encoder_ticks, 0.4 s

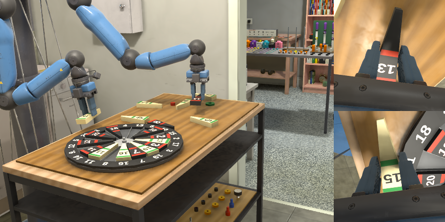R joints -32 -11 134 0 -114 118, 326 -62 93, 13 8 -99, 99 7 14, 32. L joints 15 34 72 0 -106 -90, 610 353 82, 0 0 -100, 97 25 0, 32. Torso joints 750. Base. Camera 1438 -1265 569, -50 81 -29, 86 51 -5
1683,1928,3570,2048,748,3390,32,2214,2431,2871,2049,843,1022,32,750,0,0,2048

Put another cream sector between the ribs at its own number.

1751,1973,3526,2044,750,3165,26,2169,2398,2927,2048,821,1266,26,750,0,0,2048
